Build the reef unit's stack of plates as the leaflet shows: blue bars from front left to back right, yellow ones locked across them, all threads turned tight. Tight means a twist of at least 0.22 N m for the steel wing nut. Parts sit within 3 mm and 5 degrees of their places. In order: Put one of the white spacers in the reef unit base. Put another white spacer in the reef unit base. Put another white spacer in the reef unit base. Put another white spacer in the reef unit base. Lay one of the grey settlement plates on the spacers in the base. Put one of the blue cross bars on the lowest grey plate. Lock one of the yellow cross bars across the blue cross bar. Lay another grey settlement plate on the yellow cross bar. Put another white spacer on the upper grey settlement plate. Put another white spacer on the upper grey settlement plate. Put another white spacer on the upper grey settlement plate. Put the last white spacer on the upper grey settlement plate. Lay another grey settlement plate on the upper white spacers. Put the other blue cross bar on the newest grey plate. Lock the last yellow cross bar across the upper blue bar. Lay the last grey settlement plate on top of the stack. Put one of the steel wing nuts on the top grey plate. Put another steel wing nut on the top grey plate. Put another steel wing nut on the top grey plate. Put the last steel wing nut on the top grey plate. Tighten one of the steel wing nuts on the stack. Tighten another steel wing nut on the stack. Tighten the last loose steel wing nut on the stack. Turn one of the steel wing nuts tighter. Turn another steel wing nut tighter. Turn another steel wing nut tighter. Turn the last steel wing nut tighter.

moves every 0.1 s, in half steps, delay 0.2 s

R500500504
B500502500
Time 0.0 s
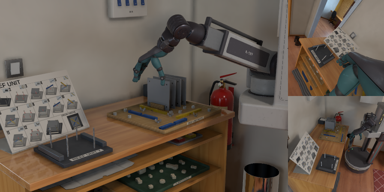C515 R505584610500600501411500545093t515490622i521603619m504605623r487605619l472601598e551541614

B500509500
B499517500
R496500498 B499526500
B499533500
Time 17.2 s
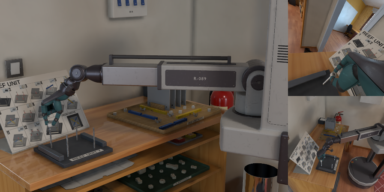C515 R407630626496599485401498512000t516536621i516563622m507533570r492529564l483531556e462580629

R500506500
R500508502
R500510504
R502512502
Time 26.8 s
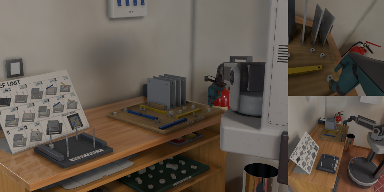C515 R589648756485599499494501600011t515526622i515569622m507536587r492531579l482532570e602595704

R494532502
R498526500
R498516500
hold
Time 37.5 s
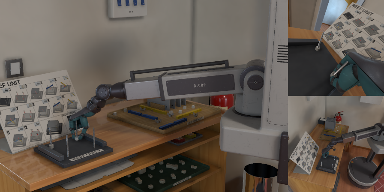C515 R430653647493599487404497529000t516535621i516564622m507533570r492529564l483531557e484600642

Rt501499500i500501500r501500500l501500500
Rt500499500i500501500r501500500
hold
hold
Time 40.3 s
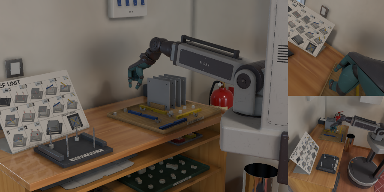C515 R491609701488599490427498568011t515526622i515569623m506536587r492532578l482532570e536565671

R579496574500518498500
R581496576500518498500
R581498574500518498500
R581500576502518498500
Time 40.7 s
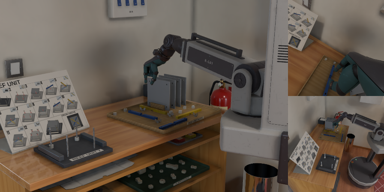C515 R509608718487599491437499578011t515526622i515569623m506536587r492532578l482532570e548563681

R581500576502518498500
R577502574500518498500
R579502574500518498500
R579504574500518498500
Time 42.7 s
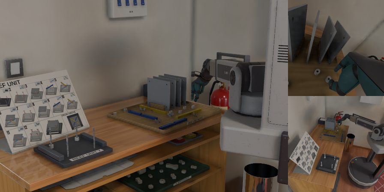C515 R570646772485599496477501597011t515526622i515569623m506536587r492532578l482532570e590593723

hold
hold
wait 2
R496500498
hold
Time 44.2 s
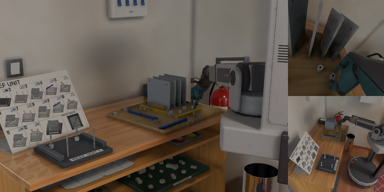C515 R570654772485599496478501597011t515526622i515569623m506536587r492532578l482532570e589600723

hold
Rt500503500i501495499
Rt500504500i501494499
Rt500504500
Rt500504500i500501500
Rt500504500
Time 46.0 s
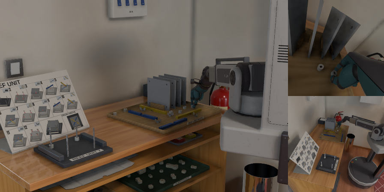C515 R570655772485599496478500597000t515539623i515571623m506537587r492532578l482532570e589601723

Rt501513494i502485497m500498496l502499496
R498502500m500498496r500499496
Rm500498496r500499496l502500496
Rm500498496r500499496l501499496
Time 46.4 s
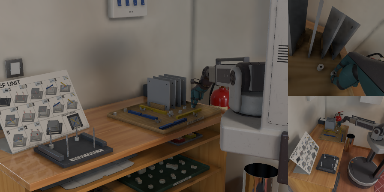C515 R570655772485599496478500597000t515540622i516567623m506536585r492531575l482531568e589601723

R498502500m500498496r500499496l501499496
Rm500498496r500499496l501499496
Rm500499496r500499496l501500496
Rm500499496r500499496
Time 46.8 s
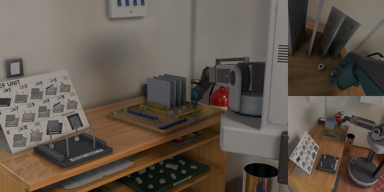C515 R570656772485599496478500597000t515540622i515566623m506535582r492530571l483530563e589601723

Rm500499496r500499496
Rm501499496r500500496l500501498
R496490502m501499496
R496468502t502512496m500499496r499500497
R498440500m500499496
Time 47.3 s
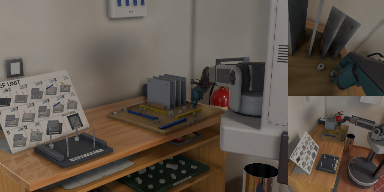C515 R570656772485599496478500597000t515540622i515566623m506534578r492528566l483530558e589601723

R498416500t502513495m500499496
R494400498500498500500i501488498m500499496
R486396493500496500500
R473402484500494500500
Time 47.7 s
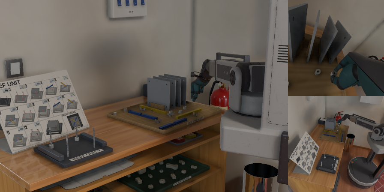C515 R570643772485599496478500597000t515540622i515566623m507533573r492528564l483531556e589591723

R456414471500492500500
R439432457500488500500
R424454446500484500500
R414474439500480500500
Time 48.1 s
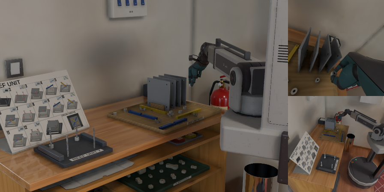C515 R564622768486599496474500596000t515540622i515566623m507532571r492528564l483531556e585573719

R410486437500480502500
R410494437500480502500
R410496437498480500500
R410494437498480500500
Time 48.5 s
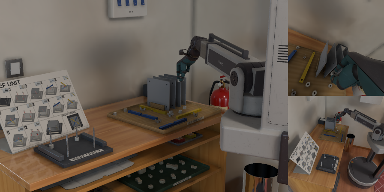C515 R547615755486599495461500592000t515540622i515566623m507532571r492528564l483531556e574568710

R412494437500482502500
R415496435500482502500
R413498433498480502500
R415498433498480502500
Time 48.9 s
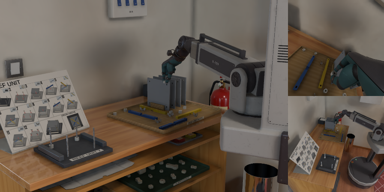C515 R528613741488599493448500585000t515540622i515566623m507532571r492528564l483531556e561566700

R417498432500480502500
R419500430500480502500
R421500428500480500500
R421502426498480500500
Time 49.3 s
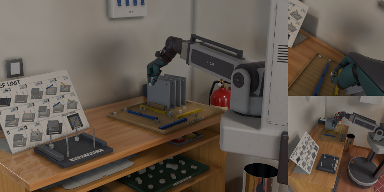C515 R509612726488599491436500577000t515540622i515566623m507532571r492528564l483531556e548566690

R424502422498480502500
R428502422500480502500
R428504420500480502500
R430506421498480502500t502512496m500500499
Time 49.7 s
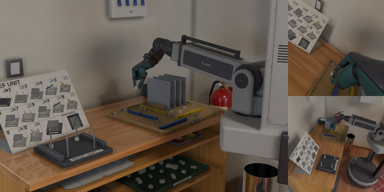C515 R492613709490599489425500566000t515540622i515566623m507532571r492528564l483531556e536566680

R432506419498480502500
R436508417498480500500
R438508415498480500500
R438508415500480502500
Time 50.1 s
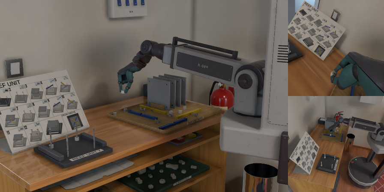C515 R479613693491599488417499556000t516539622i515566623m507532570r492528564l483531556e525567669

R440510413500480502500
R444510412498480502500
R444510412498480502500
R446512412498480500500
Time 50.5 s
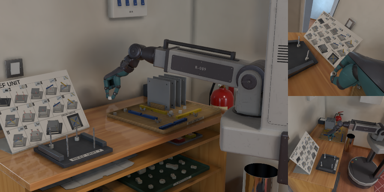C515 R463615671493599487409499541000t516539623i515565623m507532570r492528564l483531556e515568657

R449514408498480500500
R451516406498482502500
R453514406500482502500
R453514408500480502500
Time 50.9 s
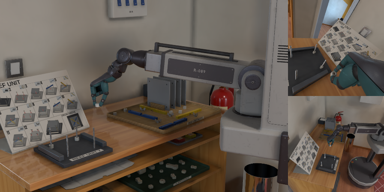C515 R452618651496599486404500526000t516539623i515565623m507532570r492528564l483531556e505570645

R453514408498480500500
R453514408498482500500
R453514406498482502500
R455516408498482502500
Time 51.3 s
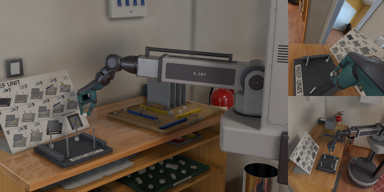C515 R441621630497599485401499512000t516539623i515565623m507532570r492528564l483531556e495573631

R456516415498482500500
R465522433498486500500
R481530464498492502500
R493526489500496502500
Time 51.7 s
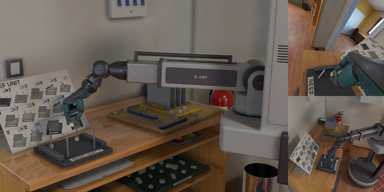C515 R433624611499599485400499500000t516539623i515565623m507532570r492528564l483531556e484576618

R498512500
hold
R500500502
hold
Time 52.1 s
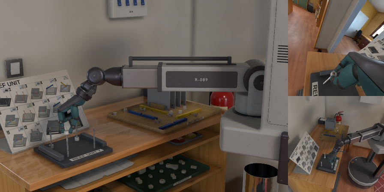C515 R429630604500599485400499494000t516539623i515565623m507532570r492528564l483531556e481580614

hold
R500500504t502514494i501490498
R502500506
hold
hold
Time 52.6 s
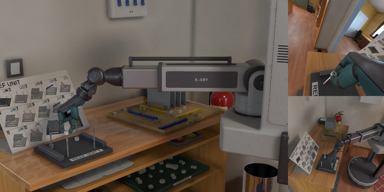C515 R429630604499599485400499494000t516539623i515565623m507532570r492528564l483531556e481580614

hold
R502502502498500502500
R504504502496500504500
R504506502
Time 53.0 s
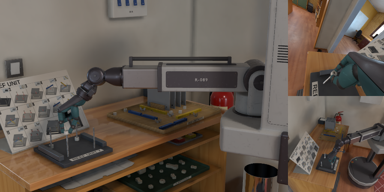C515 R429630604499599485400498494000t516540622i515567623m507532570r492528564l483531556e482580615

R500508502500500502500
R498510502
R500512502
R502522502
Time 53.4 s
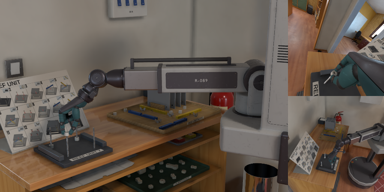C515 R429632604497599483400496494000t516540622i515567623m507532570r492528564l483531556e483582615

R500534502t501512495i502487498
R500546502
R500552502
R500554504
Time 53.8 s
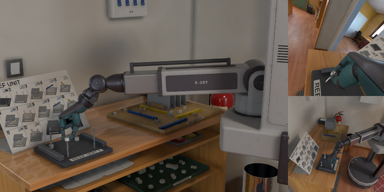C515 R429638604497599483400496494000t516540622i515566623m507532570r492528564l483531556e483586615

R500554504
R500544502
R500532502
R500516502
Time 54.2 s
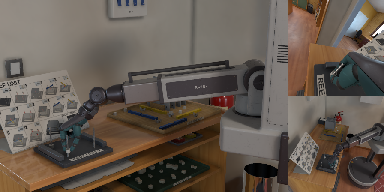C515 R429650604498599483400496494000t516539622i516566623m507532570r492528564l483531556e483596615

R500506502
hold
hold
Rt501509497i501492499
R500502504t500503499i500497500r500500499
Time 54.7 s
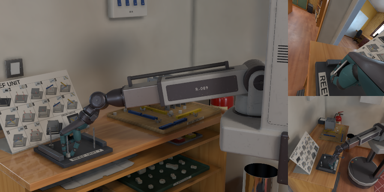C515 R429653604497599483400496494000t516539622i516566623m507532570r492528564l483531556e483600615

Rt500499500i500501500r501500500
R500500502r499500500
Rt500499500i500501500r499500500
Rt500499500
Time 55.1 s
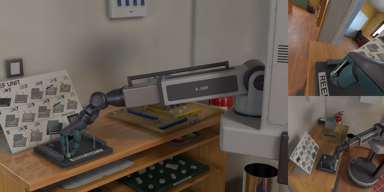C515 R429653604497599483400496494000t516538622i515567623m507532570r492528565l483531556e482600615

Rt500497500i500503500
Rt500490500i500507500m500500504r500500503l500499504
Rt500485499m500501507r500501505l499500505
Rt500485499i500502500m500503512r500501505l500501509
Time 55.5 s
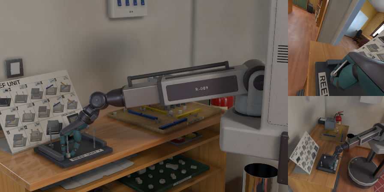C515 R429653604497599483400496494000t516537622i515569623m507532570r492528565l483531557e482600615

Rt499489499i499498499l500501506
R500496502t499498500r500501503
R502478502t500503501i500497500m499501503r500501503l500501502
R502454502t500505501i500498500m499501503r500501503l500501502
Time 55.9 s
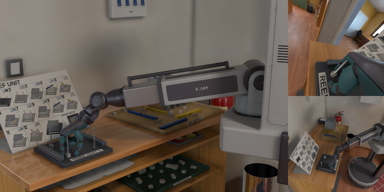C515 R429653604497599483400496494017t515521621i515572623m507535582r492529572l482531564e482600615

R502428502i500498500r500501503l500501502
R500408504m500501503r500501503l500501502
R503398508498502500500r500501503l500500504
R507396519498504500500l500500504
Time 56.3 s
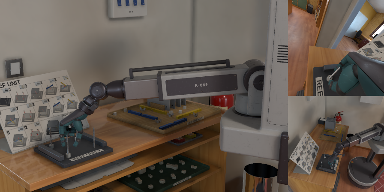C515 R430641604497599484400496494012t515526622i515569623m506536585r492531576l482532567e483592615

R515410543500508500500
R523428566500514498500
R530454586500520498500
R533478597500522498500
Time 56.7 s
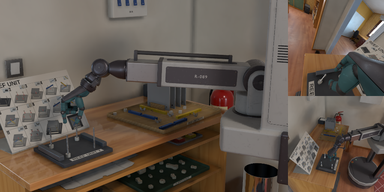C515 R432620610496599483400496499012t515526622i515569623m506536586r492532578l482532570e485574618

R535494601500524500500
R534506605500524500500
R534510603500524498500
R536510603500524498500
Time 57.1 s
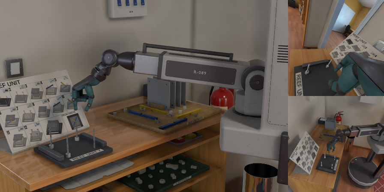C515 R439615630494598484401497516012t515526622i515569623m506536586r492532578l482532570e493569630

R539510601500524498500
R543512601502524498500
R545514600502524498500
R547514598500524498500
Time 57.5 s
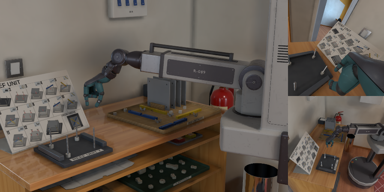C515 R446617650492598484405498532012t515526622i515569623m506536586r492532578l482532570e501570643

R549514594500524498500
R553516594502524498500
R555518590502524498500
R560518587502524498500
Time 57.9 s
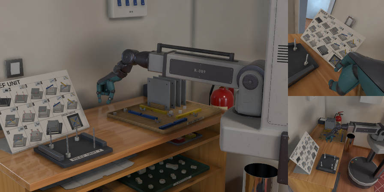C515 R458620674490599486414499550012t515526622i515569623m506536587r492532578l482532570e509572656

R562518585502524500500
R564520583500524500500
R566522581500524498500
R570524579500522496500
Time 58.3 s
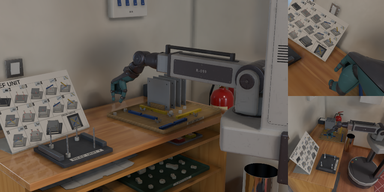C515 R472624693488599488424498565012t515526622i515569623m506536587r492532578l482532570e520575666

R573524576500522498500
R573524572502524498500
R577524570502524498500
R579526568500522498500
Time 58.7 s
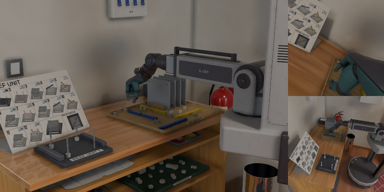C515 R488629709487599490436500577012t515526622i515569623m506536587r492532578l482532570e531579677

R579526566500522498500
R579528564500522498500
R582528562500522498500
R582526562502522498500
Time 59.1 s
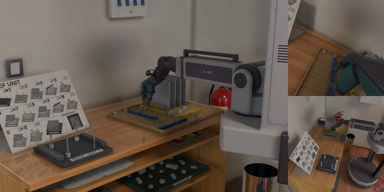C515 R506634724486599492451500587012t515526622i515569623m506536587r492532578l482532570e543583685

R581528564502522498500
R580528562500522496500
R578526560500520496500
R568528555500518498500
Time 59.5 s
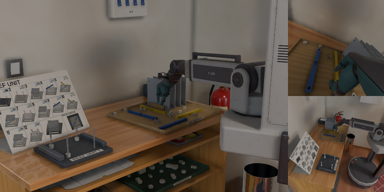C515 R524640738485599494466500594012t515526622i515569623m506536587r492532578l482532570e554588693

R547532538500514498500
R523532520
R508520507
R500506502
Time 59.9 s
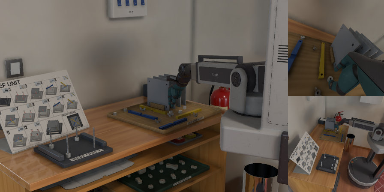C515 R537646747485599495476501597012t515526622i515569623m506536587r492532578l482532570e563593701

R498500500500502500500
hold
hold
hold
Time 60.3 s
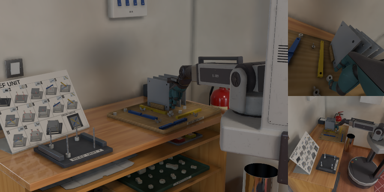C515 R538648748485599496478501597012t515526622i515569623m506536587r492532578l482532570e564595701

hold
R496502500
hold
hold
R498500500
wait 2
R498514502
R498528504502498500500
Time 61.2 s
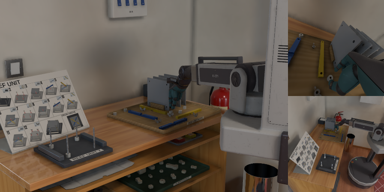C515 R538649748485599496478501597012t515526622i515569623m506536587r492532578l482532570e564595701

R498532502
R498526500
R498516500
R498506500
